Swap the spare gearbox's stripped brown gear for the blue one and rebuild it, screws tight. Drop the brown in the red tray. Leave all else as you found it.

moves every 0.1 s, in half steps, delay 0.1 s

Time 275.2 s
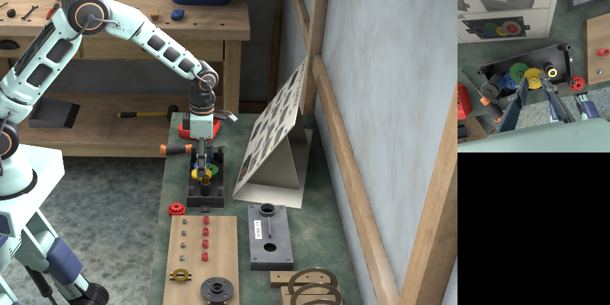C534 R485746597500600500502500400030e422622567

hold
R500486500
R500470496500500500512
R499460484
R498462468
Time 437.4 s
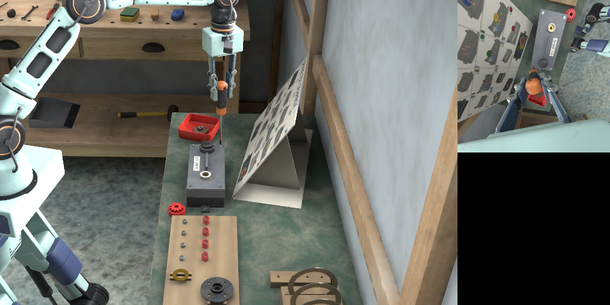C534 R497700625501600499416500446032e416629591

R502500498502386502500e505496486
R500500500500386500500
R498500502500388500500
R498498500500386500500
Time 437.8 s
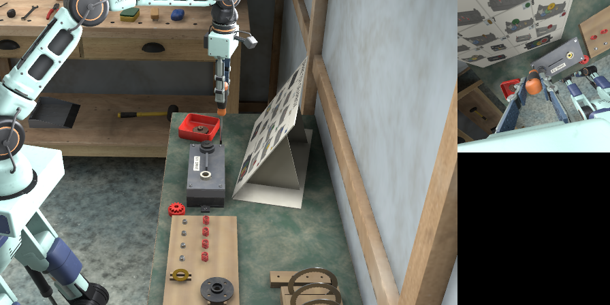C534 R497701625500600500486500401032e417628587

R502498500500386502500
R502500500500386502500
R502500500500386502500
R498500500500386500500
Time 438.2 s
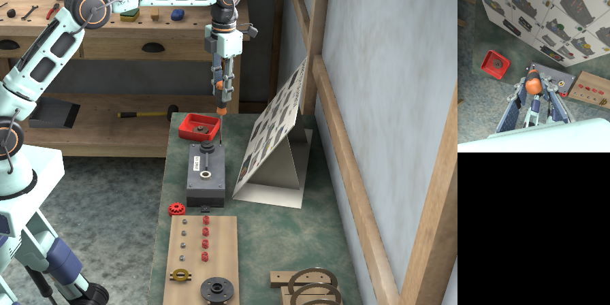C534 R497700625500600499566499425032e420627583

R498500502500386500500
R502500502500388502500
R502500500500386502500e507502490
R502500498502386502500
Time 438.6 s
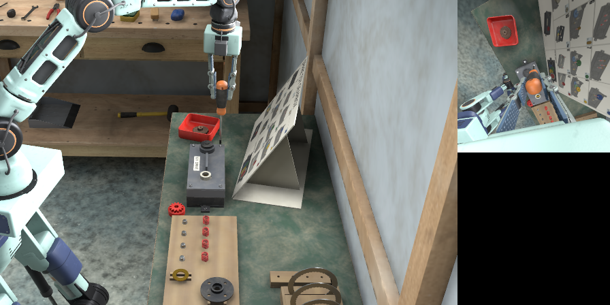C534 R497700625501600499600499500032e422627580

R498500498502388500500
R498500502500386500500
R498502502500386500500
R502500502500394502500
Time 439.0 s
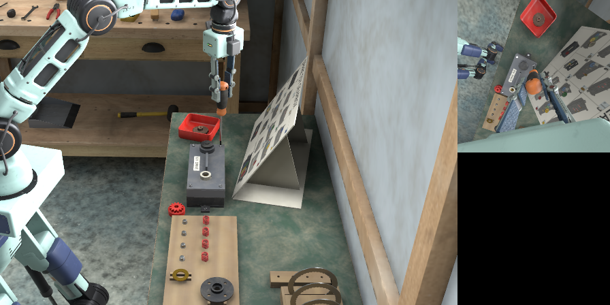C534 R497701625501600500565500576032e423627577

R502500500500434502500
R500500500
hold
hold
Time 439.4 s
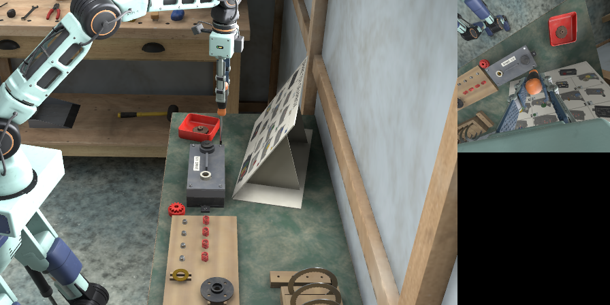C534 R497701625500600499520501598032e425628575

R500506500500500500500
R498512500500502500500
R500510500500524500500
R500508500500550500500
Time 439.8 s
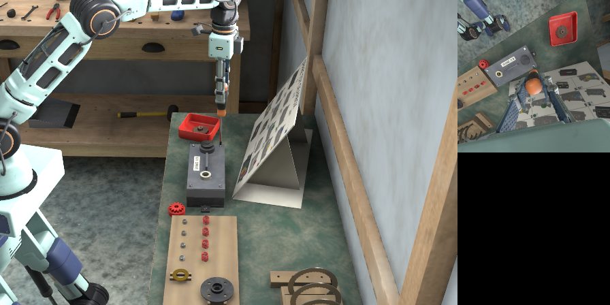C534 R497702625500600499521500598032e425627575

R500508500500578500500
R500508498500602500500
R500508498500612500500
R500508502498614500500e487502525
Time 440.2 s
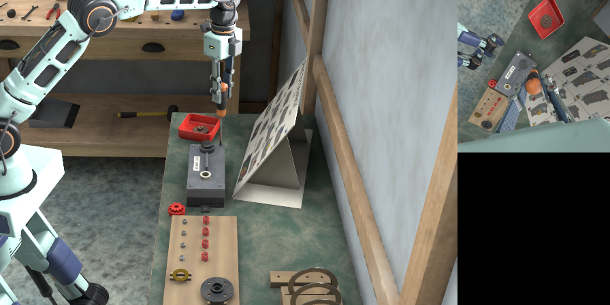C534 R497702625501600500568499573032e424627576

R500508502498610500500
R500508502498604500500
R500508498500596500500
R500508498500586500500
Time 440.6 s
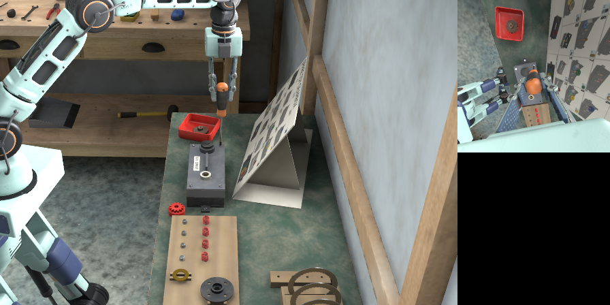C534 R497702625501600500600499501032e421627580

R500508502498572500500
R498508502498564500500
R498508502498562500500
R500508500500560500500
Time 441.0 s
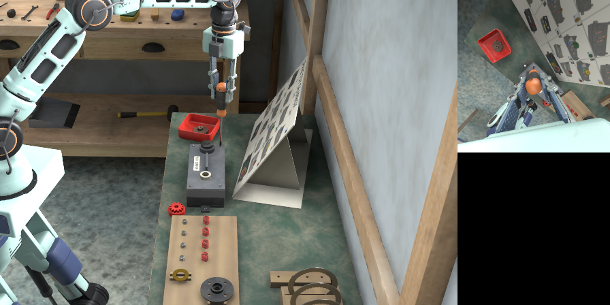C534 R497702625501600499585499448032e420627582

R498508500500560500500
R498508500500560500500
R498508500500558500500
R502508500500558502500
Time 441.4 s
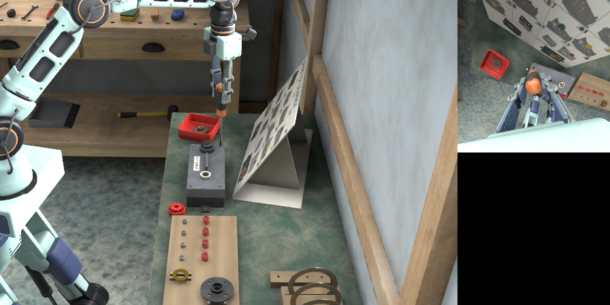C534 R497702625501600500554499416032e419626584

R502508500500560502500
R498508500500560500500
R500508502498560500500
R500506504498560500500e495508518
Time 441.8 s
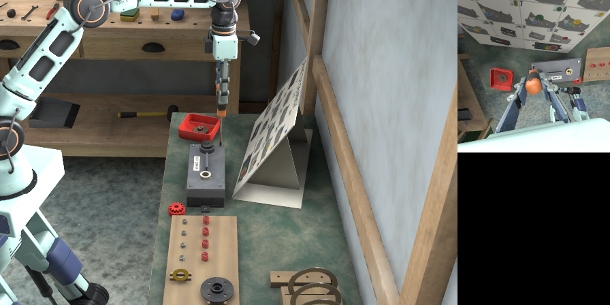C534 R497702624501600500514500401032e418627585

R500506500500560500500
R500506500500558500500
R500506500500560500500
R500506500500558500500
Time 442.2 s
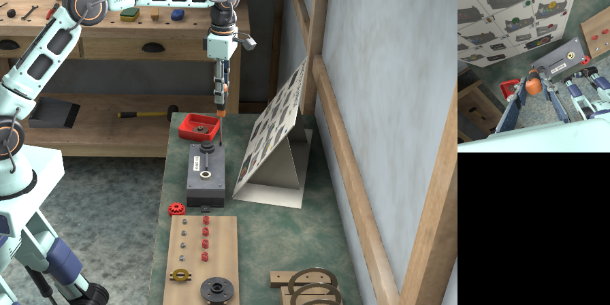C534 R497702625501600500471500404032e417628588

R500500500500500500500
hold
hold
hold
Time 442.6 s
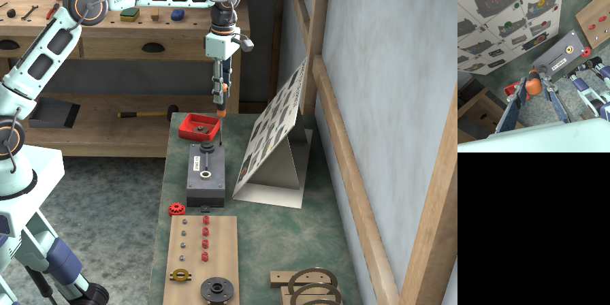C534 R497702625500600500461500408032e417628588

hold
R500498502
R500484500
R500466500
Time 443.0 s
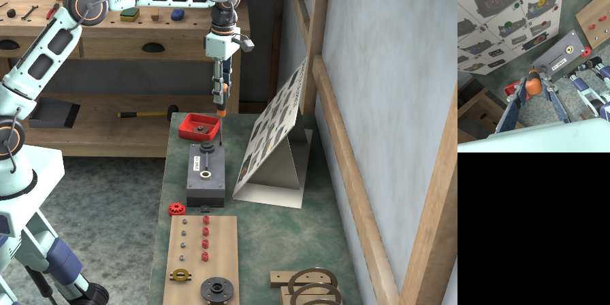C534 R497702625500600500461500408032e417628588

R500444500
R500430498
R496440494496496500500
R494466490488492503500
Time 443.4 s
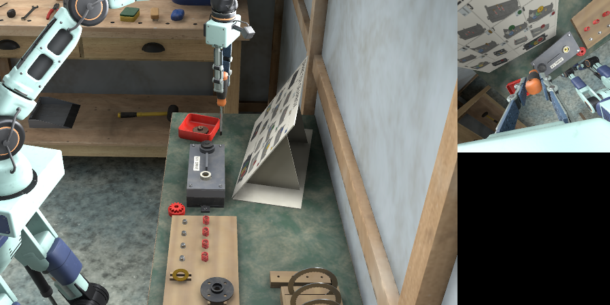C534 R497691625501600500461500408032e417628587

R487504477476486505500
R476538463464476506500
R468560452452468506500
R467564446444462509500
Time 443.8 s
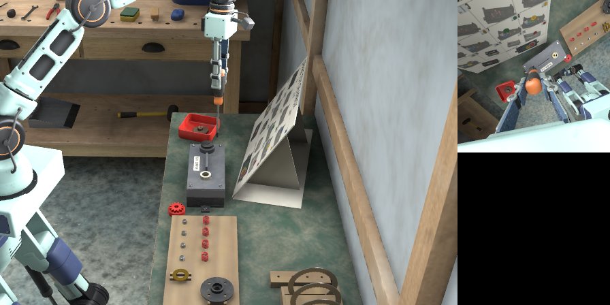C534 R494690619499599483472484405032e417629590

R471560445442458511500
R473550447442456511500
R474536451444454509500
R482524459446454511500e454512546
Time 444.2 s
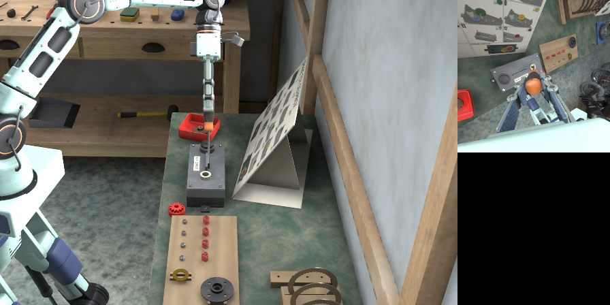C534 R488703608505583445502445417032e411632600

R486516465447452513500e454514544
R489514475447452513500e456512538
R493508482447452513500
R496504492449452513500
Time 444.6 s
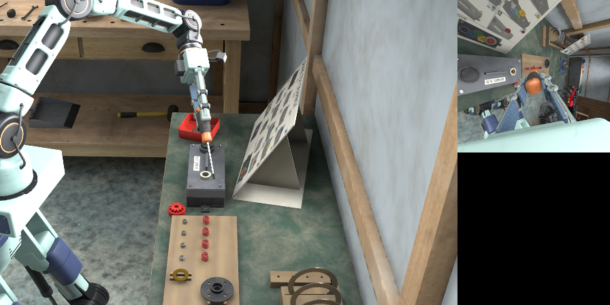C534 R485708600525556421531418451032e401634609

R494502500451450512500
R495502510451450512500
R497504520451452512500
R495506526451450514500
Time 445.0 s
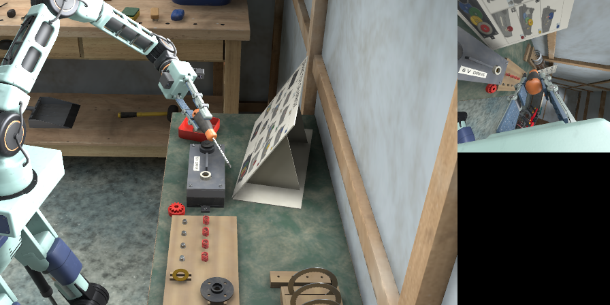C534 R484708600552528419547412500032e390636615

R492506534453450514500
R488512543453452512500
R482520549451450512500
R479522555453450512500
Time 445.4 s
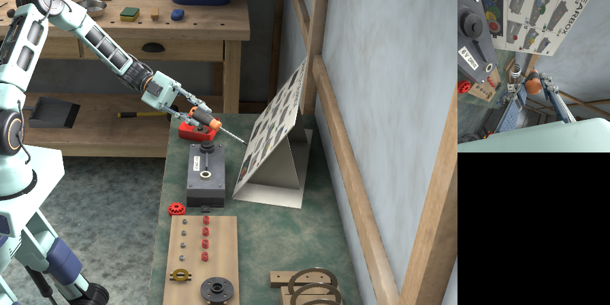C534 R482710607578506438546426549032e380639620

R471528558453450512500
R465534558453450512500
R455538560453450512500
R449544559455450512500e474506503
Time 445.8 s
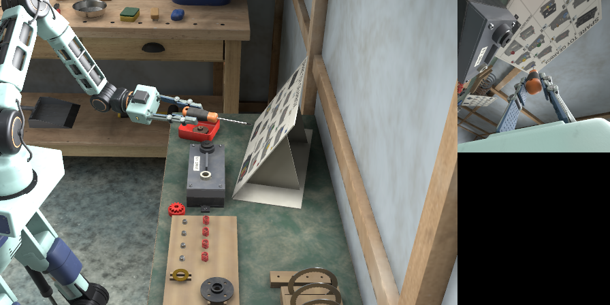C534 R475716620596496472523455586032e369642623

R441548559455450512500e494498498
R441554555458452510500e496506504
R448562547466462508500e503522514
R462574536474472505500e505542524
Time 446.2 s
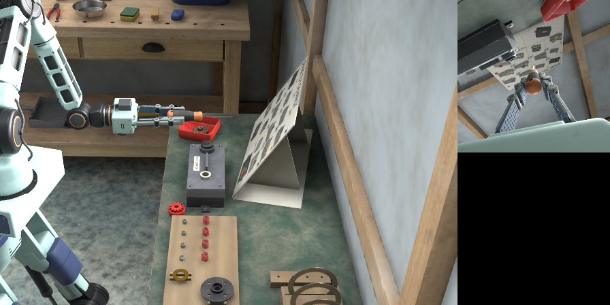C534 R463727632599501510490488599032e365643624

R481590519484484503500e506574538
R492604506e508598546
R498598502e510596538
R502572500500500502500e507572522
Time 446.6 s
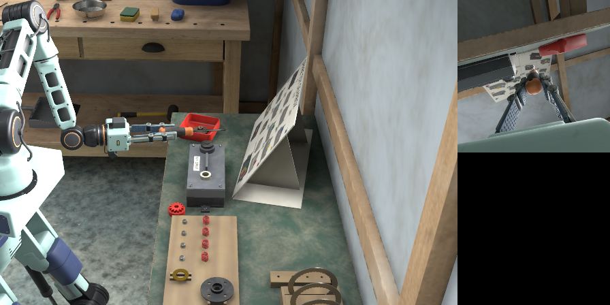C534 R457747637597505523477500597032e366659632

R500546498
R500528498500500502518
R500514498
hold
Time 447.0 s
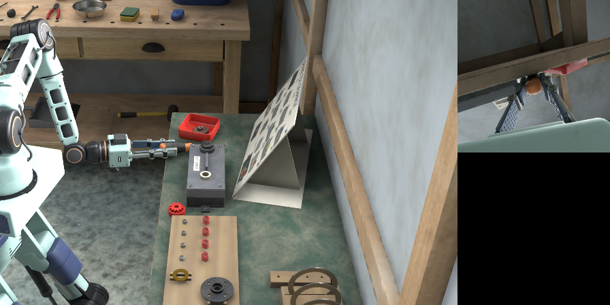C534 R457758637597506523477500597034e367670635

hold
hold
hold
R500484500
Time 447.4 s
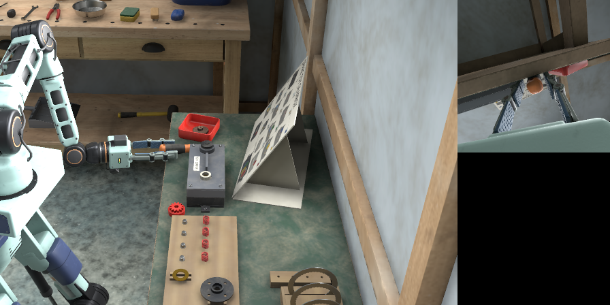C534 R457759637597506523477500597050e367671635

R500466500
R500436502
R502414500
R502408496
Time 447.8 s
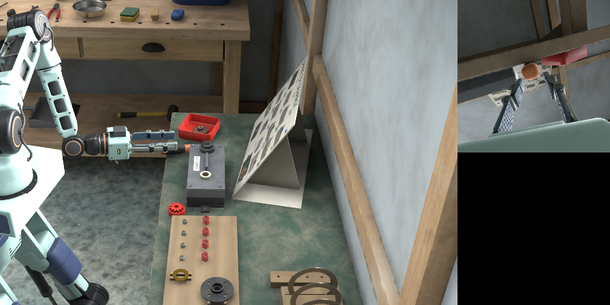C534 R457749637597506523477500597050e366663633

R503416488500504500509
R512440469496514500500
R523464445494524502500
R534478416492536504500e519466477
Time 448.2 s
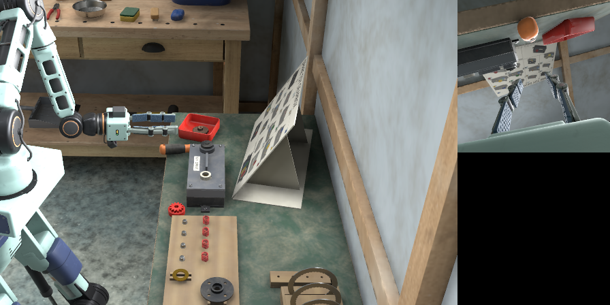C534 R459733632598507517483502599059e366644625

R541486394490544508500e527468477
R540490386491548510500
R534494380491552512500
R524498377493554514500
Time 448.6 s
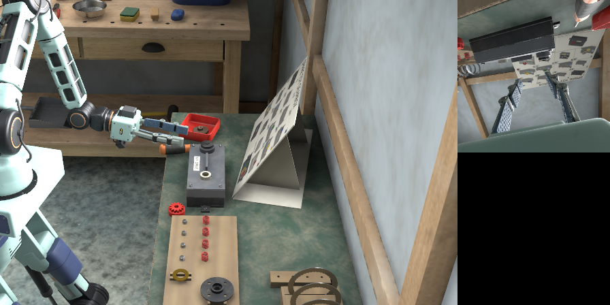C534 R468730609598514483515509598059e372637619

R512500375495554518500
R498504376499556522500
R486508379501558526500
R472516385507560530500
